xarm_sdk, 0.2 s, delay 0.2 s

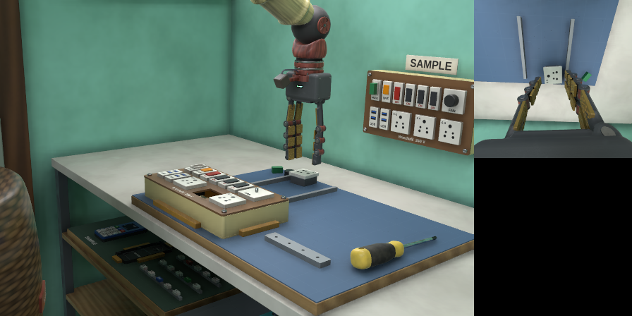R 741 294 91, 1 0 -100, -47 88 0, 55. Camera 304 -818 380, 24 94 -25, 97 -24 2
arm.set_servo_cartesian([740.9, 294.4, 90.8, -179.9, 0.6, -152.1])
arm.set_gripper_position(352)

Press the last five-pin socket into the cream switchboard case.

arm.set_servo_cartesian([741.3, 295.1, 65.6, -180.0, 0.1, -152.1])
